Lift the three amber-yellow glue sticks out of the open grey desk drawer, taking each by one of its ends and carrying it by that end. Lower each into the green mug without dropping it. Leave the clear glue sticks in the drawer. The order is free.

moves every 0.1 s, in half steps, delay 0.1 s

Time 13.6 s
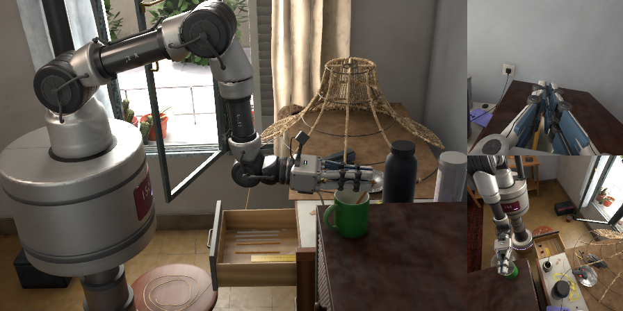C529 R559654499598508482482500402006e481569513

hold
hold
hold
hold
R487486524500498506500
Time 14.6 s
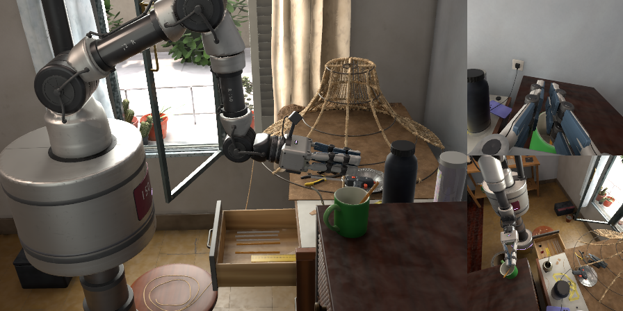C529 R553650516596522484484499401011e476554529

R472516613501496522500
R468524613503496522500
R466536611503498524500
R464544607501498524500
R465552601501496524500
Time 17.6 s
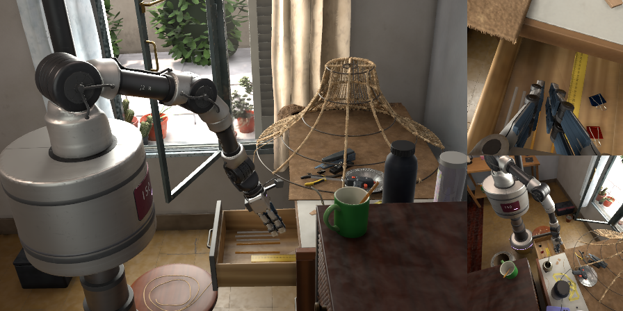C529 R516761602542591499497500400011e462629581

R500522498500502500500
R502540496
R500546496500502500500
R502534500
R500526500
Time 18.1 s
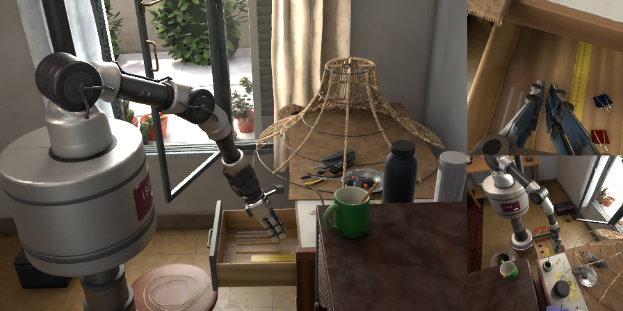C529 R516768602542591498496500400011e458639578

R500520500
hold
R502504500
hold
hold
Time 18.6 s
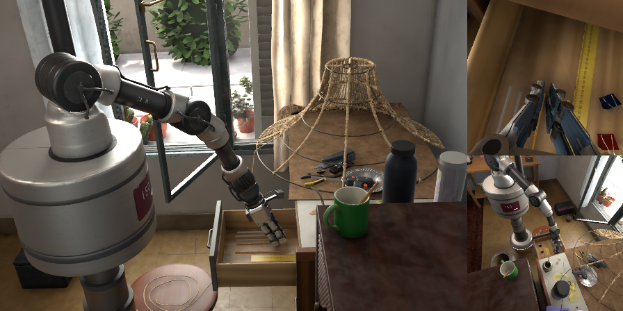C529 R516771602542591498496500400011e457642576

R502502500500500500495
R502502500500500500495
R500502500500500500490
hold
hold
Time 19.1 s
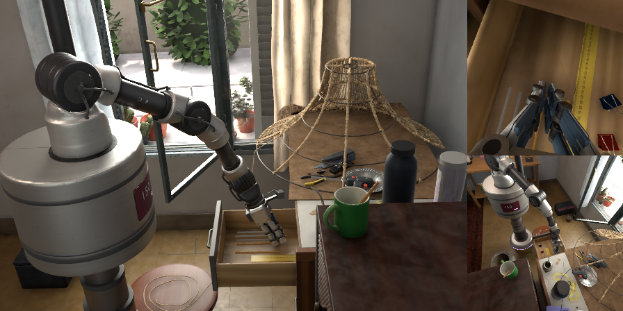C529 R516772602542591498496500400006e457643576

hold
R500498500
R500480498
R500454494498502500500
R494430488494502500500
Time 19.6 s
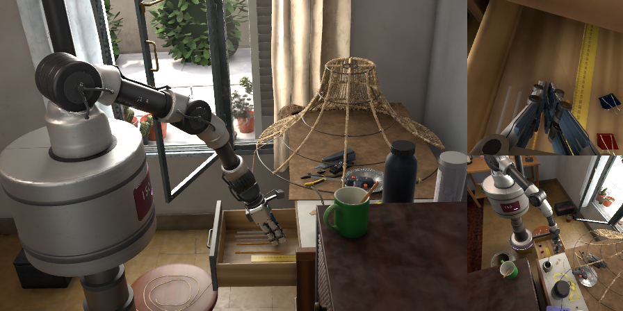C529 R516769602542591498496500400005e459637578

R487416478492504502500
R483404471492504502500
R485394465492504502500
R489390464
R495390464496502500500
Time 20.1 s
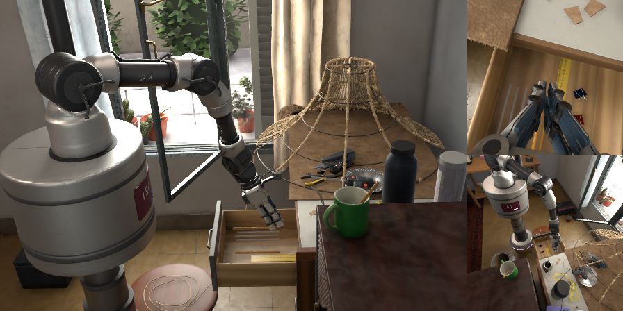C529 R513746596542590492494495400005e466607584

R505392464
R513392464500500500500
R521392467504500500500
R527394465506500498500
R531398465506500498500
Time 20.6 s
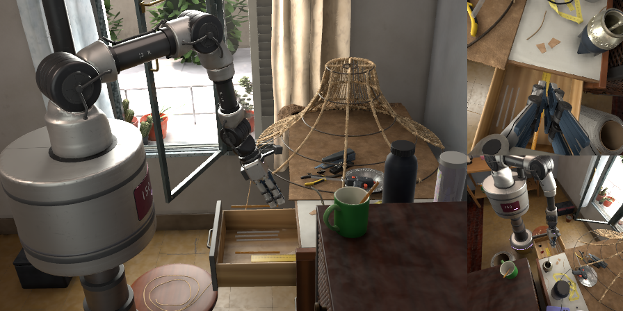C529 R516719588542590494493496400005e470579577

R535400463508498498500
R537400461508498498500
R539402457508498498500
R539404455508498496500
R542406451508496496500
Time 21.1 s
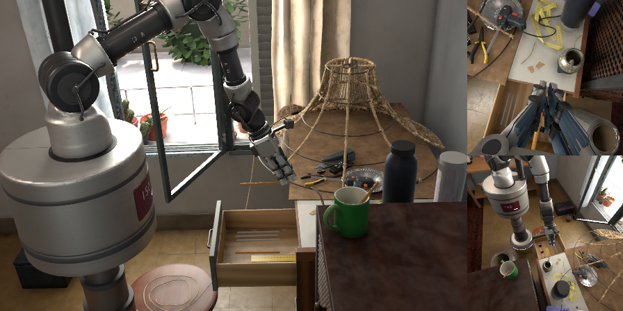C529 R525693578544590501495503400005e470557562

R540410447508496496500
R542412443508498496500
R542418437506498498500
R544420433504498498500
R544430425
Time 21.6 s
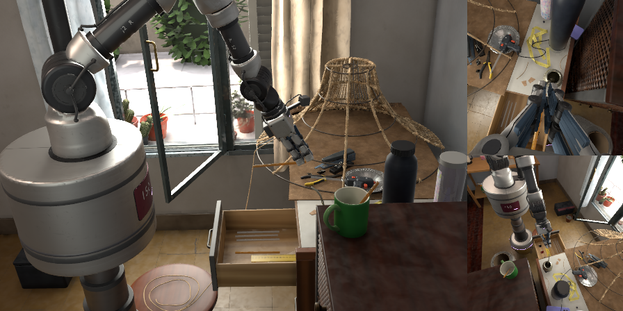C529 R536671564546588508498510401005e466542546

R545436419
R541444413498502500500
R541450409494502500500
R539460403490504500500
R539466401490506500500
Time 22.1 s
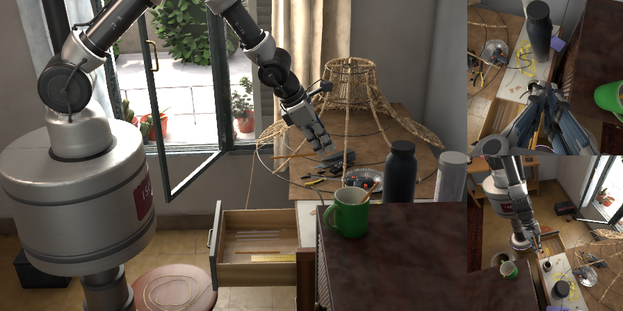C529 R547655543546588507498509400005e463537532

R535474405490506500500
R531478411490504500500
R526486425492504500500
R520490439494504500500
R511496462
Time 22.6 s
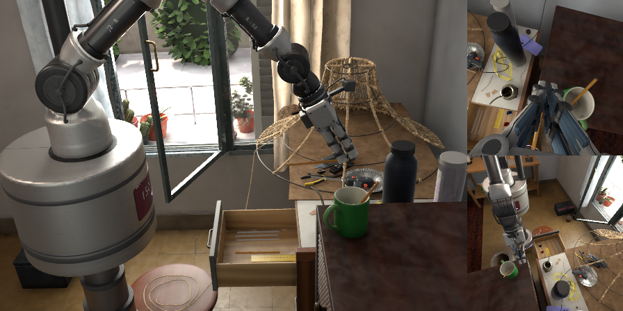C529 R555650521546589499494502400005e464538524

R504498486
R500500500498500498500
hold
hold
hold
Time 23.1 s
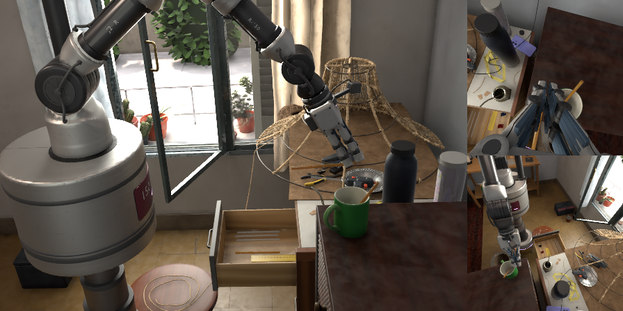C529 R556649518547588497494500400005e464538524

R508486494500502492500
R516472487499502480500
R523462481497502472500
R523458477497504466500
R523456477497504464500
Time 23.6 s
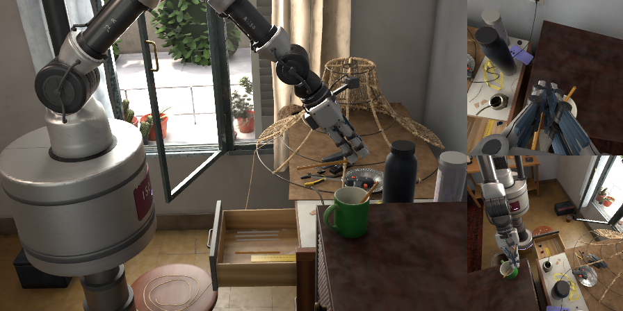C529 R559644515559580495492500400005e461535523

R519456479497504464500
R517458479495504464500
R515460476495504462500
R513464478495504462500
R513468480495502462500
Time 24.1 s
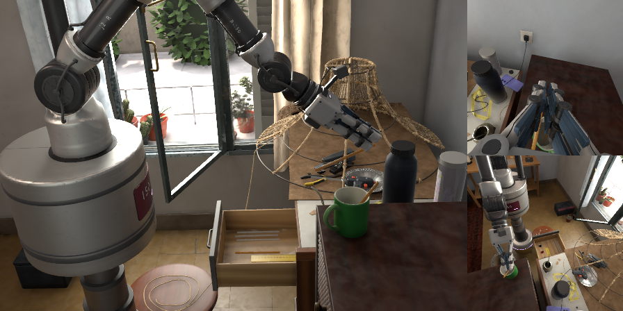C529 R564633509582557491489500401005e459533521

R509472482495502462500
R507478482495502462500
R503484482495504464500
R501494484495504464500
R494508488493502462500
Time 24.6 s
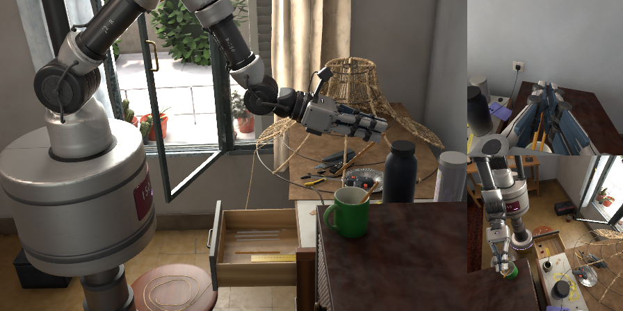C529 R566627505595527487486500401005e465539518

R490526490493502462500
R482552495495502468500
R478574499497500474500
R478582505497500484500
R482580505498500490500
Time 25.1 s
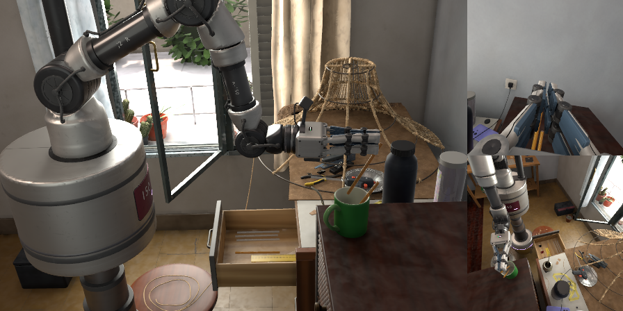C529 R562638503599500485485500401005e478561516

R486566506
R488558506
R492544504
R494534504
R496518502
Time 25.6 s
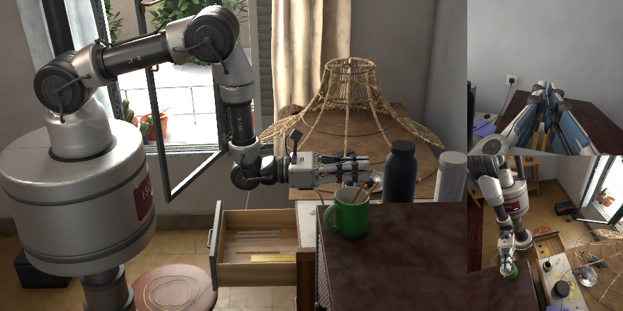C529 R558653504599497485485500401005e483574516

hold
hold
hold
R500500500500500500510
R500500500500500500506
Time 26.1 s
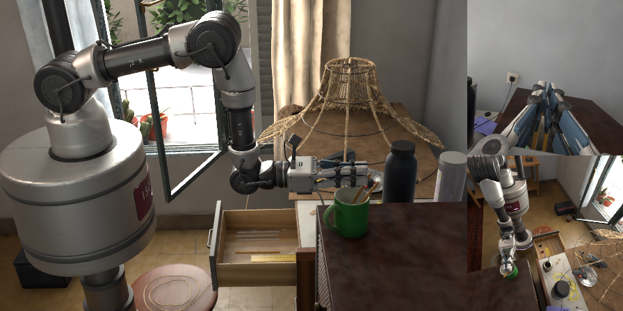C529 R558654504599497485485500401006e483575516

hold
hold
hold
hold
R487486520502498508500
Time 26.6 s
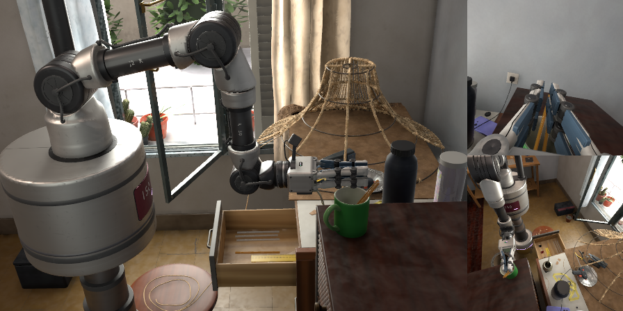C529 R558654504599497485485500401012e483575516

R475474543505494520500
R470474571507492528500
R473488589509490532500
R477502601511488536500
R475512603511486538500
